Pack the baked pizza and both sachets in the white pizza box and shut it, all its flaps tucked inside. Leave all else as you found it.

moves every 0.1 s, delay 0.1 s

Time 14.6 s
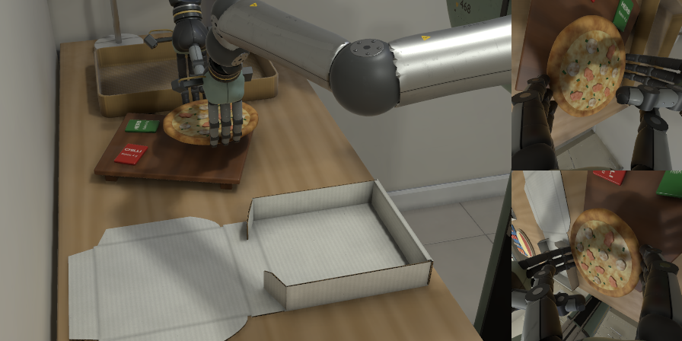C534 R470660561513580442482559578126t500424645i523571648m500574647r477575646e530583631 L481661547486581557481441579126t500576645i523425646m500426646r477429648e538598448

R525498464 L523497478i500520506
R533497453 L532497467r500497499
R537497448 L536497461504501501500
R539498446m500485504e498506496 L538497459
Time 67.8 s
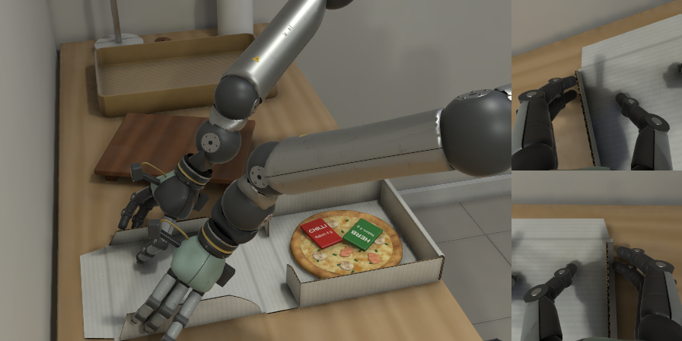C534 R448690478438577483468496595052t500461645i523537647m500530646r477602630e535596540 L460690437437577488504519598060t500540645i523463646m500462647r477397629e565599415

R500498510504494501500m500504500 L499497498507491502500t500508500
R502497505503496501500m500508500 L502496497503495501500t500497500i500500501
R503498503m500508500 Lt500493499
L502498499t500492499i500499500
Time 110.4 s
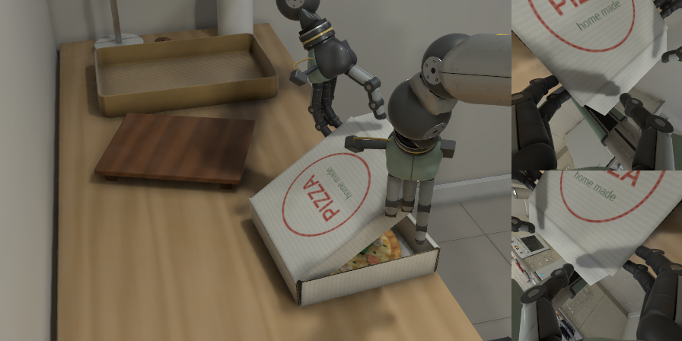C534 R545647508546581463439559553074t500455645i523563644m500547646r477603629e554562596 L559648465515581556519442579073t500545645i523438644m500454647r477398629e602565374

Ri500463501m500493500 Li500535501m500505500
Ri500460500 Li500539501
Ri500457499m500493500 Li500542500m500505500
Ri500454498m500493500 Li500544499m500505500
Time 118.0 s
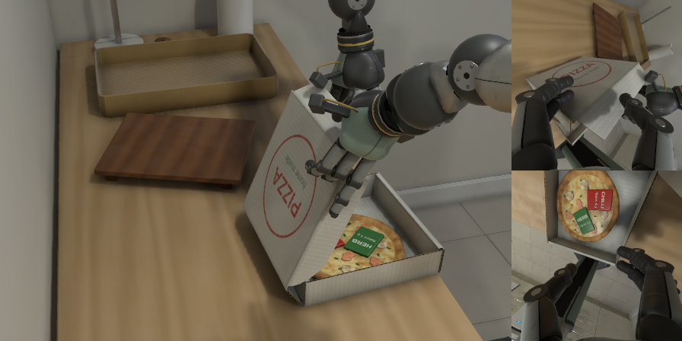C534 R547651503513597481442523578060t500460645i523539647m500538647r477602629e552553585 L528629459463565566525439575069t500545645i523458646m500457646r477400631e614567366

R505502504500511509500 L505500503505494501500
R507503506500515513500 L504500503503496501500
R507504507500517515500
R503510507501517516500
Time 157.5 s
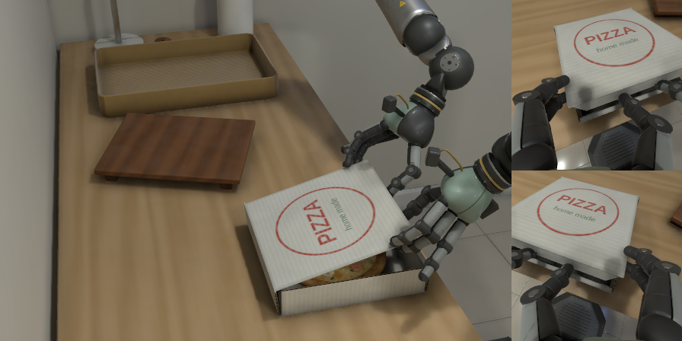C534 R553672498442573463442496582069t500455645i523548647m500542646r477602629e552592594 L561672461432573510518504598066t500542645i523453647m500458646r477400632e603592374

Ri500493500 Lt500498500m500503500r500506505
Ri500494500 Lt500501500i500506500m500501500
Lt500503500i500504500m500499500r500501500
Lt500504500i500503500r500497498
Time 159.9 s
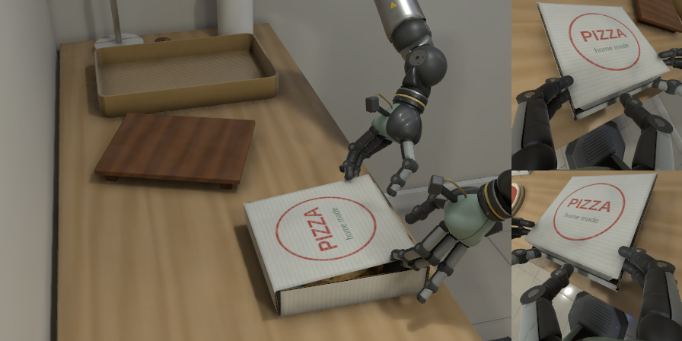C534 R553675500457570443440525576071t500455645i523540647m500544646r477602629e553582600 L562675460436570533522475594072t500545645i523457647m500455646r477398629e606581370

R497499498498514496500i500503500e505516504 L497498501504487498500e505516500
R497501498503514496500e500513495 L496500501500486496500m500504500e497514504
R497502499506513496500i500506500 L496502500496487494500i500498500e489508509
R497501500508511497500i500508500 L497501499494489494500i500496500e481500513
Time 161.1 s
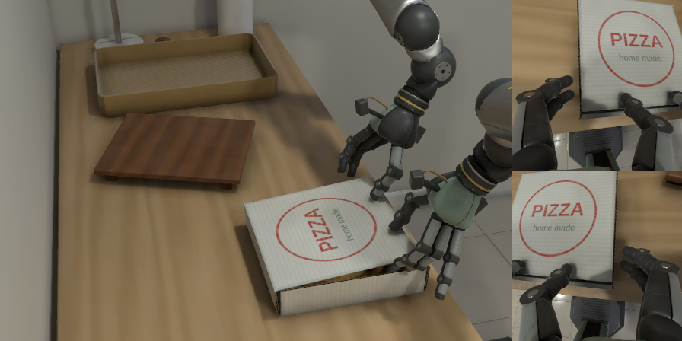C534 R549676501452584474466510594071t500453645i523544646m500542647r477602629e545586580 L559676457445584503490490599070t500546645i523457647m500458646r477397629e589585385

R500509502511499498500t500504500e493493467 L502508498491501493500t500498500e478492527
R500511503510499498500t500505501e495493470 L502510498492501494500t500497500e482492525
R500513504510500498500t500505501e496495471 L502513497493500494500t500496500e484493523
R500514504509500499500t500506501e497499474 L502514497493500495500t500496501e486498521
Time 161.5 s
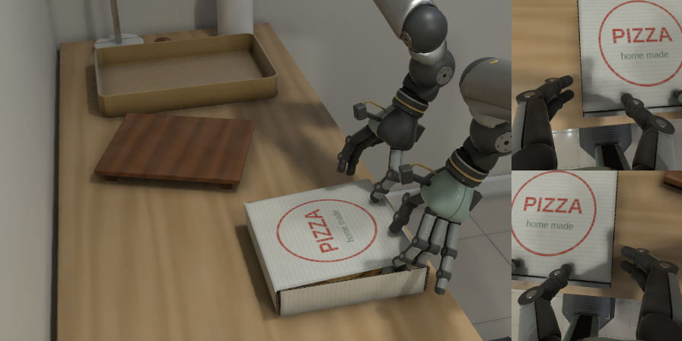C534 R549676501455588482465501594072t500453644i523544646m500543646r477602629e542581569 L558676457452587496491499600072t500547644i523457647m500457646r477397629e581580394

Re499503480
Rt500507501
Rt500507502 Lt500496502
R499514505 Lt500495502
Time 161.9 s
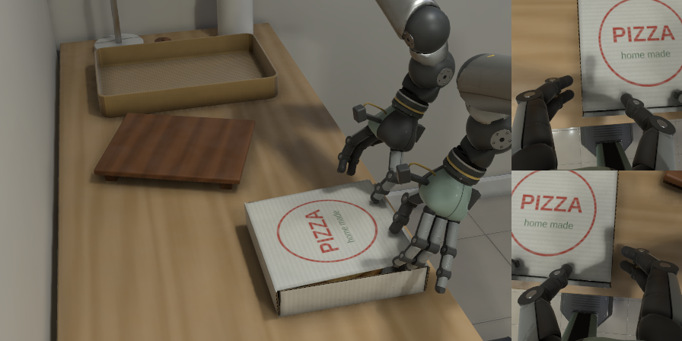C534 R549676501456588484465500594072t500453644i523544646m500543646r477602629e542579566 L558676457453588495491500600071t500546644i523457647m500457646r477397629e580578396

Rt500508502
hold
R499512505t500508502 L501510495494501497500t500494502
R498507505506500500500e498495483 L501506495
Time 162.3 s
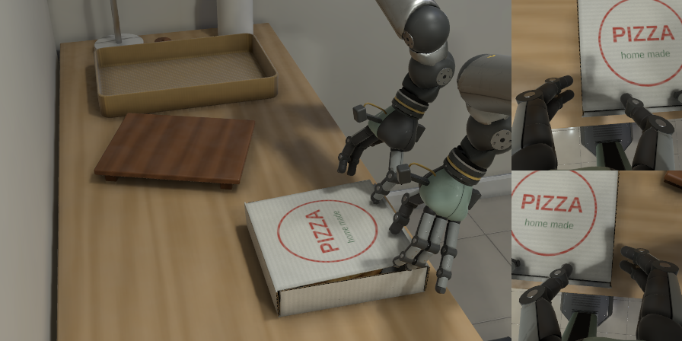C534 R549676501456588483464500593071t500454645i523544646m500543646r477602629e542579567 L559676457453588495491500600071t500546645i523457647m500457646r477397629e580578396

R498502505506499500500t500509501e497489484 L501501495495501497500
R497497504505499500500t500510501e498485486 L500496496496502498500t500492501
R499493503503499500500e499484491 L500492497498502499500
R500489502501499500500 L500488498t500494500
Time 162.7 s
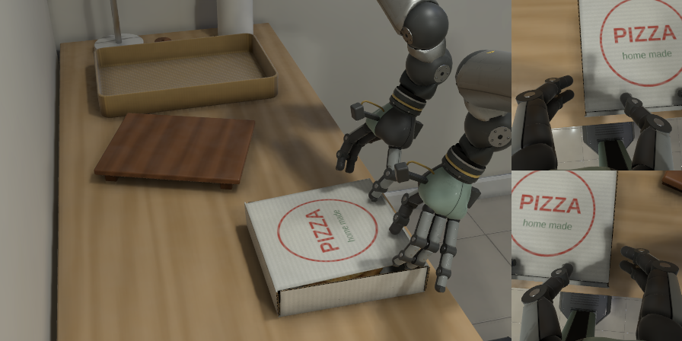C534 R548675501457589485464499593069t500456646i523544646m500543646r477602629e541575566 L558675456455589495492502600070t500545646i523457647m500457646r477397629e580577395

R500485500500499500500 L500485499500501500500t500500499
R499484500499499499500t500501499 L500484500502500500500t500503499
R498484499498500499500t500499499 L498484500503500500500t500505499
R496485499497500499500t500497499 L496484499502500500500
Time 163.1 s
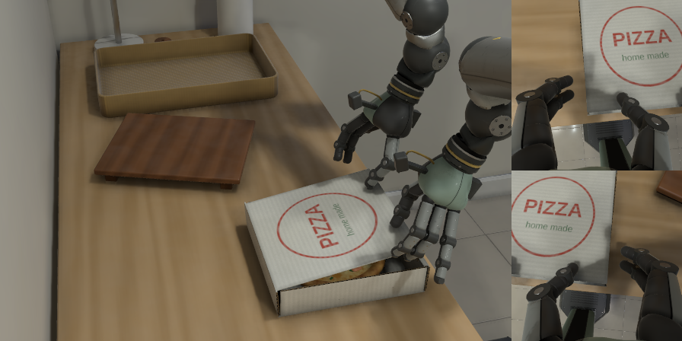C534 R547669502458589483462500593063t500462646i523544646m500543646r477602629e542569568 L557669455455589497493500600066t500541646i523457647m500457646r477397629e582572393

R496485499498500499500t500496499 L496485499502500500500
R496486499498500499500t500495499 L496485500503500500500
R496486498498500499500t500495499 L495486499503500500500
R495486498498500499500t500495499 L495486498502500500500
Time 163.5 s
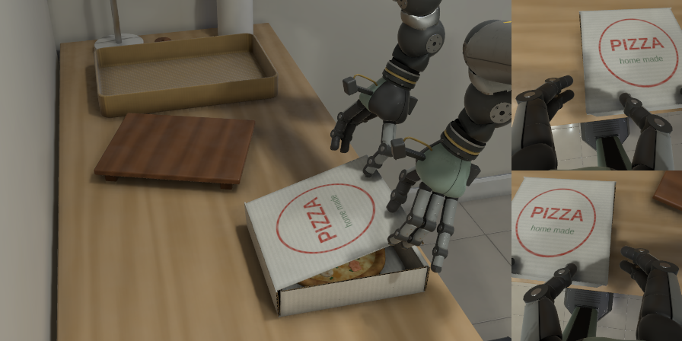C534 R545662501460589480462503593066t500460645i523544646m500543646r477602629e543565573 L555662455455589500494497600069t500545645i523457647m500457646r477397629e585568388

R495487498498500498500t500496500 L495486499502500499500
R494487499499501498500t500496500 L494487499502499499500
R493487499499501498500 L493487499502499499500
R493487498499501498500 L493488498502500499500
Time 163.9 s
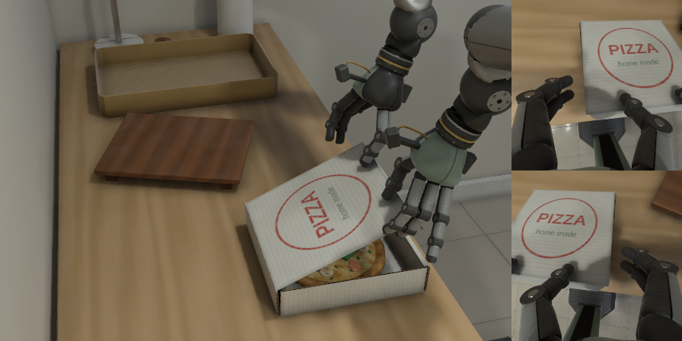C534 R543656500462590478463507593070t500455644i523544646m500543646r477602629e544562578 L552656455456590503493494600070t500545645i523457647m500457646r477397629e588565385

R495490499499500499500 L495491499502500499500
Rt500500501 L498495500
Rt500501500 L501498500
hold
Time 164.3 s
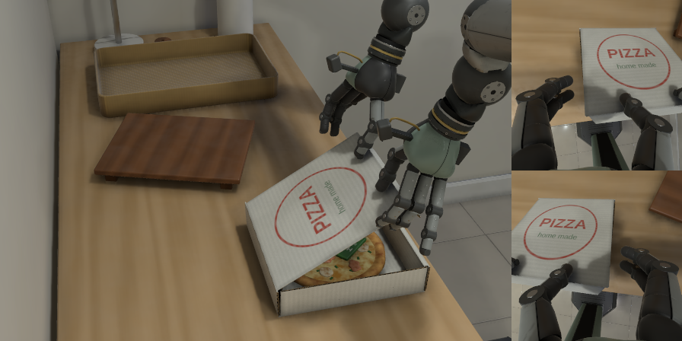C534 R540652500463590477464509593072t500454645i523544646m500543646r477602629e545559581 L550652454457590505493491599070t500545645i523457647m500457646r477397629e590563383

hold
Rt500501500
hold
L500499501
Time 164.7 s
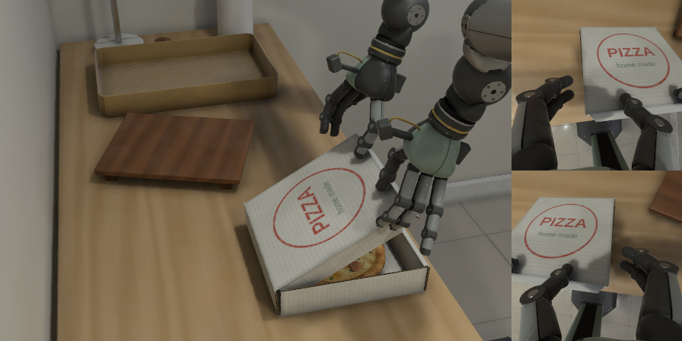C534 R540653500463590477463509593070t500455645i523544646m500543646r477602629e545559581 L550652454457590505493491599070t500545645i523457647m500457646r477397629e590562383

L500498501
hold
hold
R501499500
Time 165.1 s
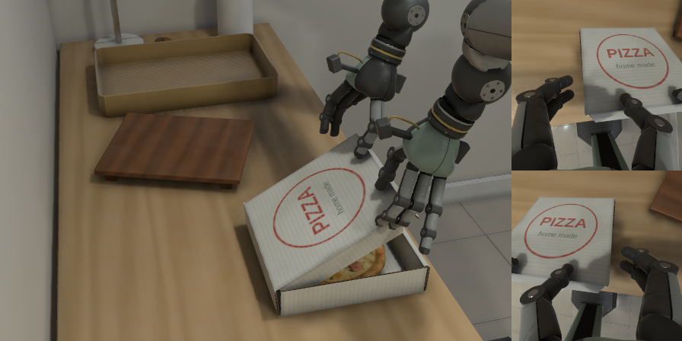C534 R540653500463590477463509593070t500455645i523544646m500543646r477602629e545559581 L550652454457590505493491599070t500545645i523457647m500457646r477397629e590562383

hold
R502501500495502499500 L502502501505498502500e508505491
R504504501489504498500 L504504501510496504500
R505505502487505499500 L505504501512495505500
R505504502487505500500 L506504501512495506500
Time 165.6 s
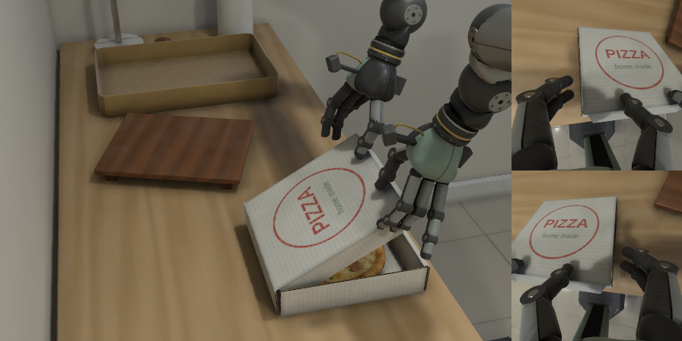C534 R541654500464588469467519593070t500455645i523544646m500543646r477602629e547562587 L550653454454588512489481598070t500545645i523457647m500457646r477397629e594564379

R505504502486505500500 L505504500512495506500
R504505502486506500500 L505505500513495506500
R505505503485506500500 L505505500513494507500
R505505503485506501500 L505505499513493507500
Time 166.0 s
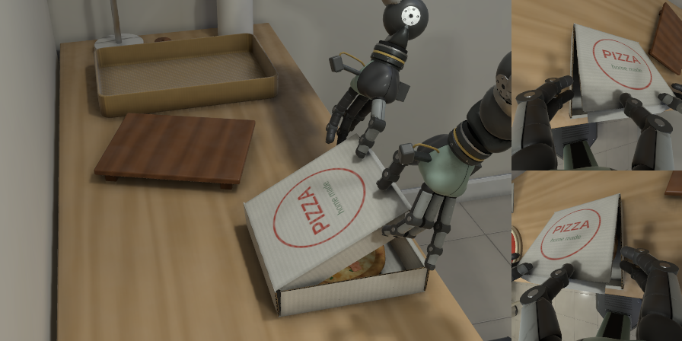C534 R542656500461580455475537589070t500455645i523544646m500543646r477602629e553572601 L552655455445580523484463591070t500545645i523457647m500457646r477397629e607574368

R503502503490505501500 L504502500508496505500
L502500500503499503500
hold
hold
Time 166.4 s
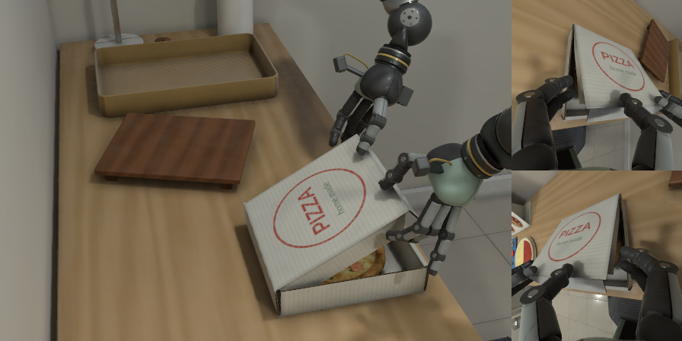C534 R543656501457574449480547586070t500455645i523544646m500543646r477602629e561579612 L553656454439575528481453586070t500545645i523457647m500457646r477397629e618580363

hold
L502499501
L503498501500500500500
R502499501e498496499 L502498501
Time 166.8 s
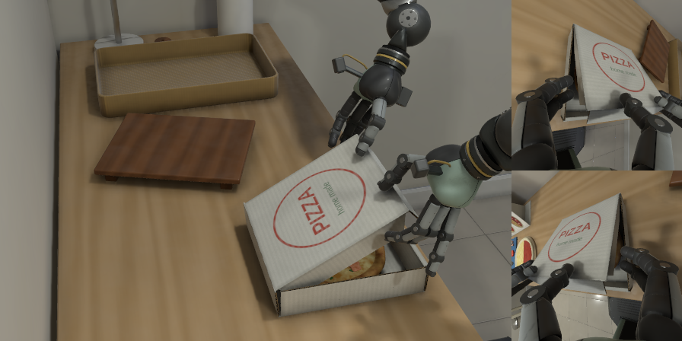C534 R543656501457574449480547586070t500455645i523544646m500543646r477602629e561579612 L553656454439575528482453586070t500545645i523457647m500457646r477397629e618581363

L501499501
R501499500
hold
hold
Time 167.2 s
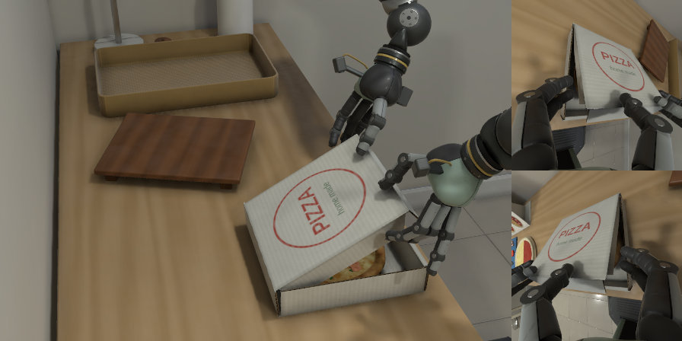C534 R543656501457574449480548586070t500455645i523544646m500543646r477602629e561578611 L553656454439575528481453586070t500545645i523457647m500457646r477397629e618580363

R501497498504497499500 L500497502497503497500
R500494496509494499500 L499494503493506495500
R499494496509492499500 L497494502493507495500
R500495497507492498500 L498495502494507495500
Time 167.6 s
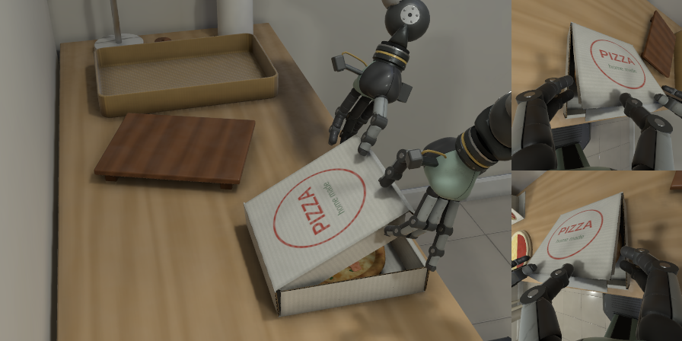C534 R543655500461579452475541588070t500455645i523544646m500543646r477602629e557575607 L552655455444579526485459590070t500545645i523457647m500457646r477397629e613577365

R502495498504491498500 L501495503497509496500e492488503
R503496499502490498500 L502496504499510497500
R504497499500488497500 L503497503501512498500
R504496498499486497500 L503496503503514498500
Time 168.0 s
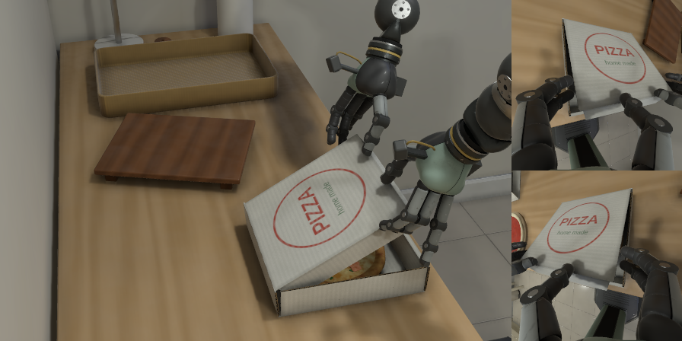C534 R543654499471582451464537585070t500455645i523544646m500543646r477602629e556571605 L552653457452583531496463593070t500545645i523457647m500457646r477397629e610573366

R504498500498486497500 L504498502503515498500
R504500501499486497500e505498508 L504499501501515498500
R505502502504485499500m500498500e496493495 L505502501497515497500
R507505502508484501500e490492486 L507505502493516497500
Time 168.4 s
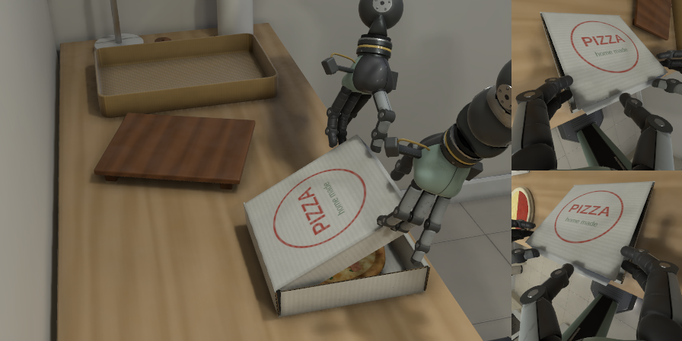C534 R545653499485583446448539576072t500455645i523544646m500545646r477602629e559571610 L554653457463583541515461591072t500545645i523457647m500455646r477397629e614573364

R508508501510486503500m500497500e487493480 L507507503490514498500m500503501
R507508500511489505500m500496500 L507508503488511499500m500504501
R508509500512492507500 L508510504486507501500m500505501
R508511499513495509500i500499500m500495500 L507511505485505503500m500506500
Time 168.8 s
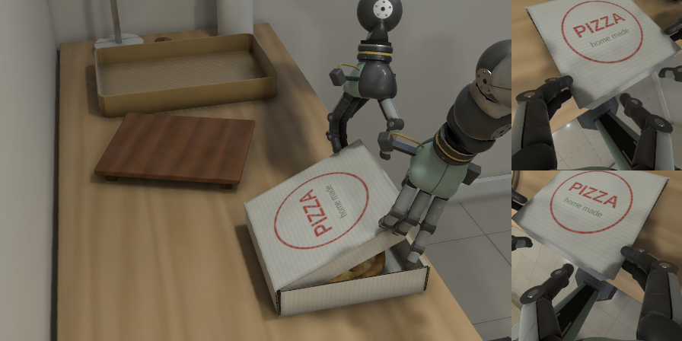C534 R548657499490590458432525569072t500455645i523544646m500545646r477602629e554568602 L557657458473590534531475592073t500545645i523457647m500454647r477397629e607570368

R508512499511497509500 L507512504486503503500
R507512499509499509500 L506512504488501504500
R507512499507501508500m500494500 L505512504490499504500m500507500
R506511499505503508500 L504511504492497505500m500507499
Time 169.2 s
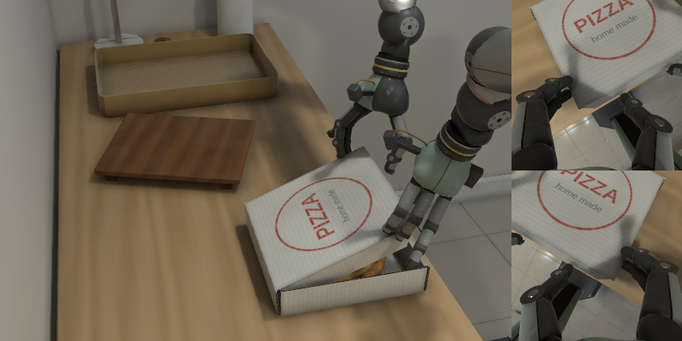C534 R550663500479594472428505569072t500455645i523543646m500545646r477602629e547566587 L559663459469594517535495593072t500545645i523457647m500455647r477397629e595568378

R505511498503505507500m500494500 L503511504493495505500m500507499
R504512498502506507500i500499501m500493500 L503512504494494505500m500507499
R504512498502507507500 L502512504495493506500
R503511497502507507500i500500501 L501510504496493506500
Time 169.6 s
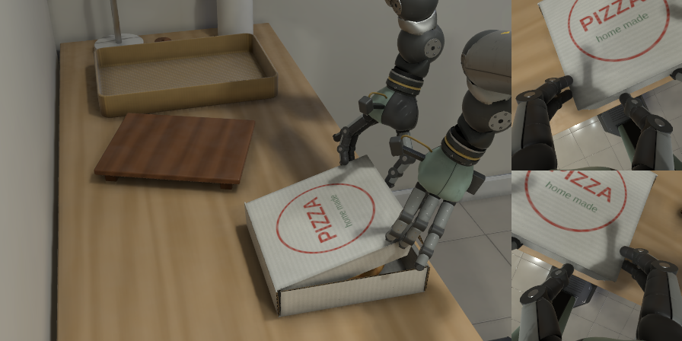C534 R551668499468592478433494574071t500455645i523542646m500544647r477602629e543568575 L560668459462592505528506596071t500545645i523457647m500456646r477397629e585571388

R502507498501505504500m500493500 L501506504497495504500m500507500
hold
Ri500502500m500492500
R501499499
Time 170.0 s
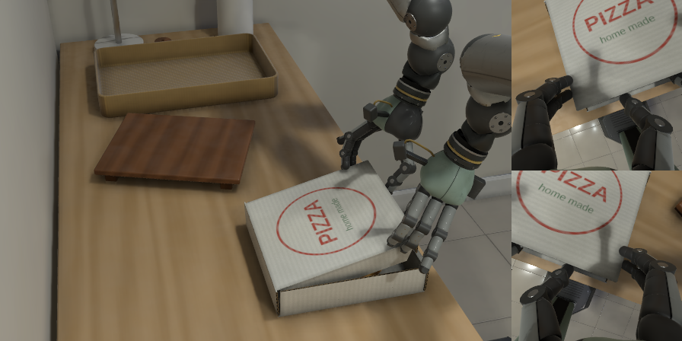C534 R552671499463591482438490578072t500455645i523541647m500544647r477602629e541570566 L560671460458591500522511597071t500545645i523457647m500456647r477397629e580573395

R501500498499501501500m500492499
R501502498499502502500i500502500m500491499 L500502502500498502500m500508500
R502505498500503503500 L500505502499497503500
R502508498500503504500t500501500 L501508502499497504500
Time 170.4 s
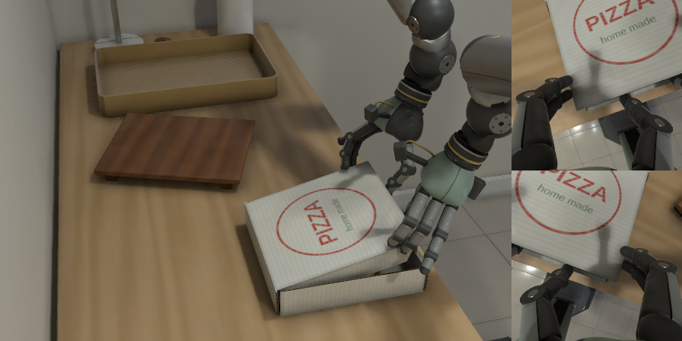C534 R552672499461590483439489579071t500455645i523543647m500544647r477602629e541571564 L560671460457590499521511597071t500545645i523457647m500456647r477397629e580573396

R503509499499502504500t500501501 L502510503499498504500
R503510499499501503500 L502510503499499503500m500508499
R503508499499500502500e500506495 L502508503
R504504501496496498500t500501500m500491499e501502523 L503504501504503500500e513503480
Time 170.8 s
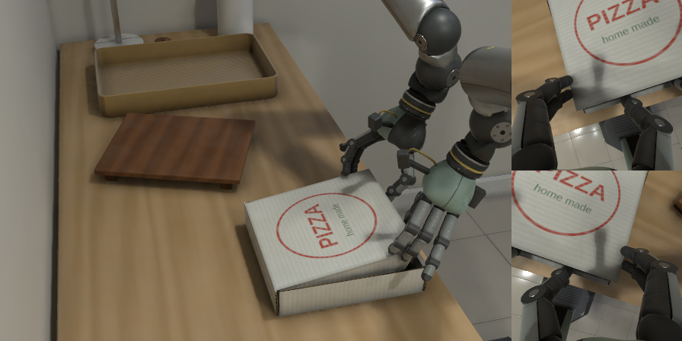C534 R552676499456588483441486580071t500455645i523543647m500544647r477602629e541575559 L561676460454589496518514597071t500545645i523457647m500456647r477397629e577577400

R504500502493493493500e505501555 L505500500509507498500t500499499m500509499e529500455
R503497503490493491500m500490499 L504496499513507498500
R502495502488495491500i500499500 L503494499515505498500
R501494502486499491500t500499500 L501493499517502498500t500500501
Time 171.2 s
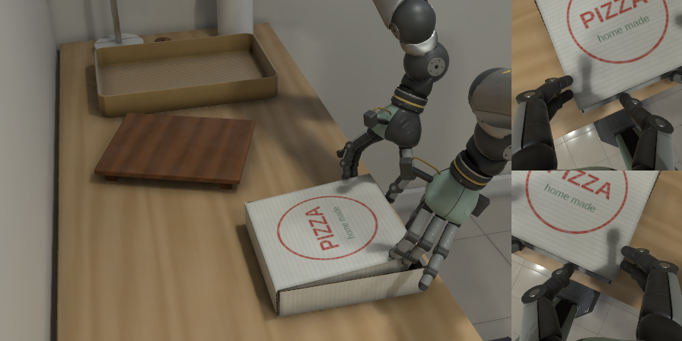C534 R553676500466589471434500575069t500456645i523544647m500543646r477602629e543575577 L562676460457589511526500597069t500544644i523457647m500457646r477397629e587578386

R500494501485502491500 L500493499518498499500t500501501m500508500
R499496500486506493500 L499494500515494501500
R499497498488510496500i500499500m500491500 L497496501511490502500
R498498497493514498500i500499500 L496498502507487502500
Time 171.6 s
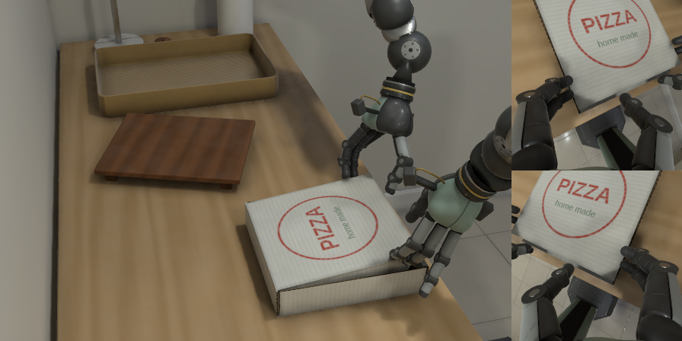C534 R552674500473585455440522577070t500455645i523543646m500543646r477602629e553579600 L561673459456585529521478595070t500545645i523457647m500457646r477397629e606581369

R497500497498516500500 L496500502502484502500
R497502497502515502500 L496502501497484501500
R497502498505514502500 L496502500494486500500
R496501501508510502500m500493500 L497501498492490498500
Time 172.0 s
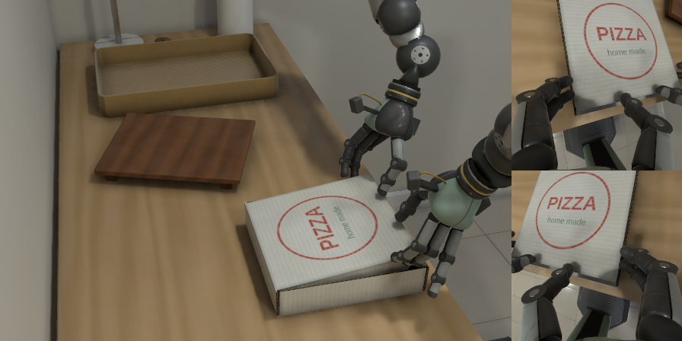C534 R551674500463584460458523588067t500455645i523543646m500541647r477602629e552582597 L559674459449584519499477597068t500545645i523457647m500459646r477397629e604584371

R496500504510506502500m500495500e482489455 L499500495491494497500m500505500
R498501504510503502500m500498500 L500502494490498497500m500503500
R499503503511500502500m500504500 L501503495489500497500m500497501
R499504503510499501500t500501499m500506500 L501504497491501497500m500494501
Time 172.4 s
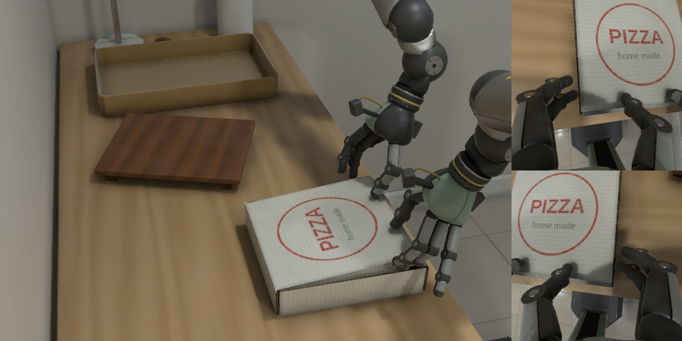C534 R549675501459588475464510593063t500455645i523543646m500536647r477602629e545579580 L559675457452588505492490599063t500545645i523457647m500464646r477397629e590582383

R499503502507500500500m500506500 L501504499494500497500m500494500
Rm500504500 L501502500496500498500
R501500500 Le494496506
Lm500499500
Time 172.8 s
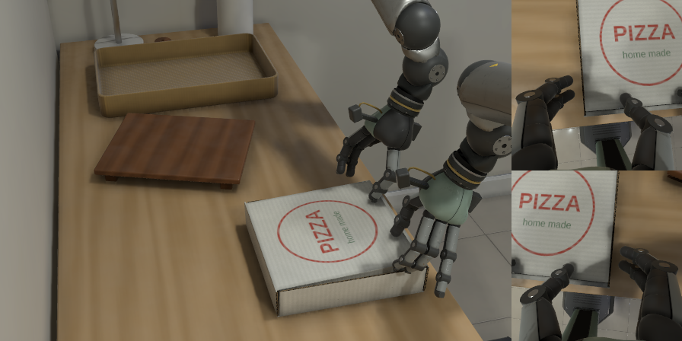C534 R549677502459589482464503593068t500456645i523543646m500542647r477602629e542578571 L559676456455589499493498600069t500545645i523457647m500458647r477397629e584581390

Rm500501500 Lm500499500
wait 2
L500499500
R500499500t500499501 L499499500
hold
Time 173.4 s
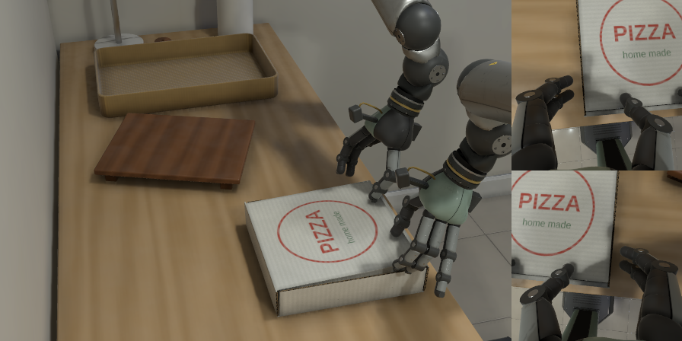C534 R549677502459589482464503593069t500456644i523543646m500543647r477602629e542578571 L558676456455589498493498600070t500545645i523457647m500457647r477397629e583580391

hold
hold
R502500500
R502501500501500500500 L502501501
R501503500502500500500 L502502501499500499500
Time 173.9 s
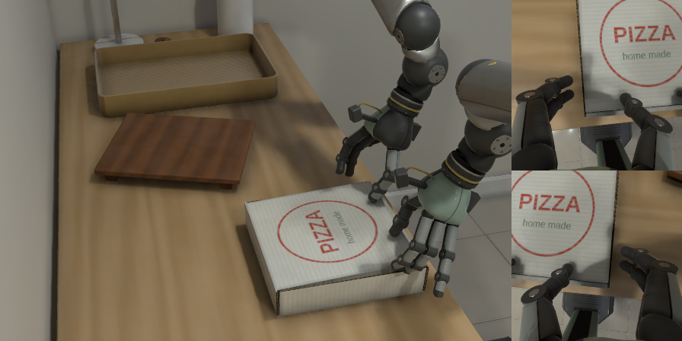C534 R549677502459589482464502593070t500455645i523543646m500543647r477602629e542578571 L558676456455589498493498600070t500545645i523457647m500457647r477397629e583580391

R501503500502500501500 L501503500498500499500
R501503500502500501500t500501499 L501503500498500499500
R501503501502500500500 L501503500498500499500
R501503501502500500500 L501503500498499500500
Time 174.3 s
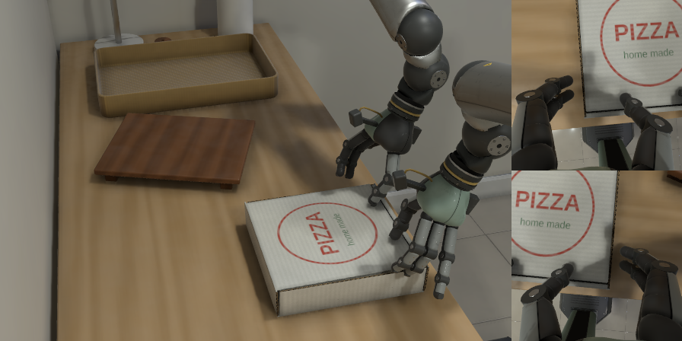C534 R549678502458590484464499593070t500455645i523543646m500543647r477602629e542579568 L558678456456590496493501600070t500545645i523457647m500457647r477397629e582581393

R502503500502500500500 L502503501498499500500
R502503500502500500500 L502502501498500499500
L501501500
hold
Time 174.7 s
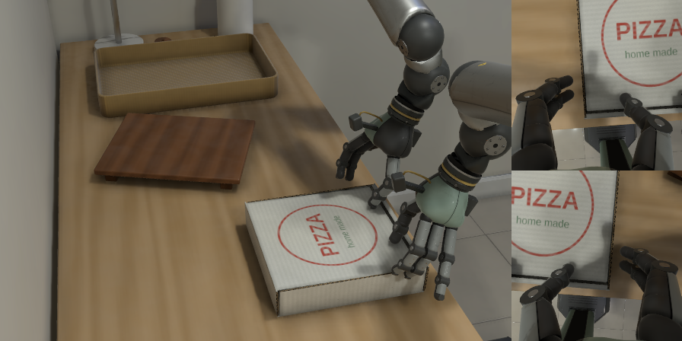C534 R549680502459590487464497593069t500456644i523543646m500543647r477602629e542579565 L558679456457590493492504600070t500545645i523457647m500457647r477397629e580581396

hold
Rt500500501
hold
L501498501
R501498500 L501497500
R501496500t500499500 L501497500
R501495500 L501496500
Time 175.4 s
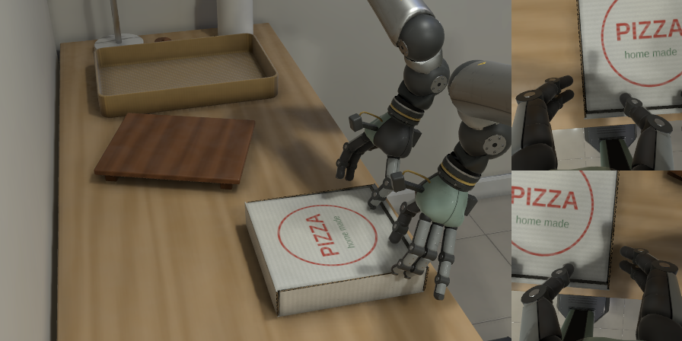C534 R549680502459590487464497593069t500456645i523543646m500543647r477602629e542579565 L558679456457590493492504600070t500545645i523457647m500457647r477397629e580581396

R501495500 L501495501
R501495500 L501494501
R501494500 L501494501e498492502
R501494500 L501494500e498489503
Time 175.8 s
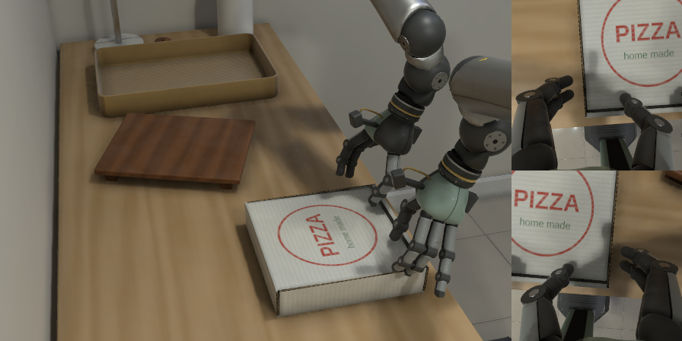C534 R549678502459590487464497593070t500455645i523543646m500543647r477602629e542578565 L558677456457590493492504600070t500545645i523457647m500457647r477397629e580580396

R501493501 L501493500e497487502
R501492500 L501492500e498487503
R501493500 L501493501e498490502
R501494500 L502494501
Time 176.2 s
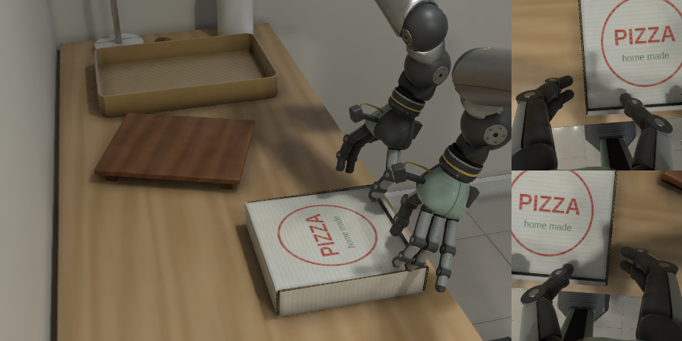C534 R549675502459590487464497593070t500455645i523543646m500543647r477602629e541576565 L558675456457590493492503600070t500545645i523457647m500457647r477397629e579574397

R501496500 L501496500
hold
hold
hold
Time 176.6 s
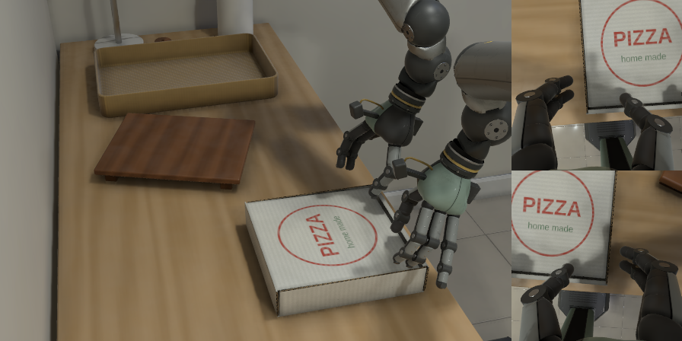C534 R549674502459590487464497593070t500455645i523543646m500543647r477602629e541575565 L558673456457590493492503600070t500545645i523457647m500457647r477397629e579573398

R500492504t500497500i500504500m500504500e500485500 L502492497t500504500i500496500m500496500
R498484508500501500500t500493500i500507500m500508500e500472502 L502484492500499500500t500507500i500493500m500492500
R494475514500502500500t500490500i500510500m500510500e502471517 L501476484500498500500t500510500i500490500m500489500e512478484
R489469520500503499500t500488500i500512500m500511500e506473532 L499469477501497500500t500512500i500489500m500488500e517464479
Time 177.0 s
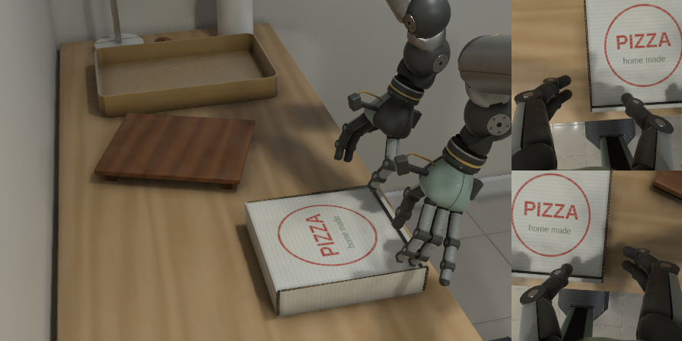C534 R548669504459590487465497593078t500452645i523547647m500547647r477602629e541569565 L558669453457590493491503600079t500549645i523452647m500452647r477397629e580571396

R484468526500504498500t500487500i500512500m500512500e510476545 L498468470501496499500t500514500i500488500m500488500e528464470
R479466529499506498500t500489500i500511500m500511500e515476551 L495465465502494498500i500490500m500490500e537471464
R479467530499506498500t500492500 L494467464502494498500i500493499
R480469528499506497500 L495469465502494498500t500504499
